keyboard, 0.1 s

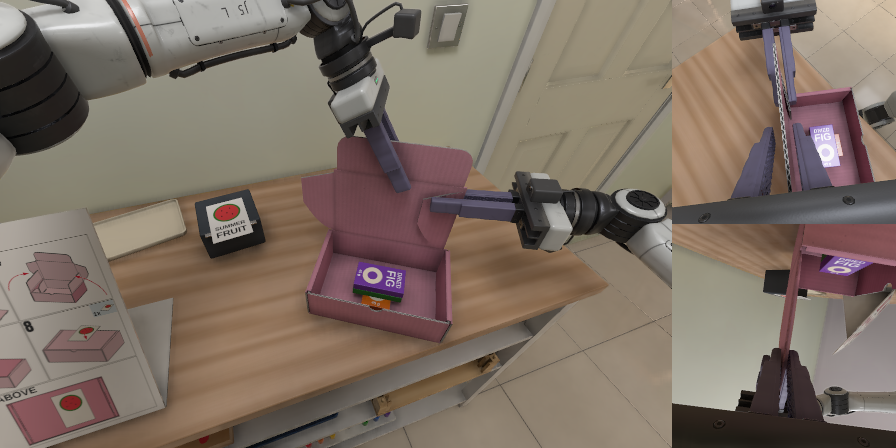R 165 315 370, -97 9 23, -23 0 -97, 8. L 105 284 392, 48 87 -12, -22 -2 -98, 24. Base. Head 6 45. Camera 499, 0 70 71, 100 0 0

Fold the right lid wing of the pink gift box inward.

R> x7 L> a4 r8 w1
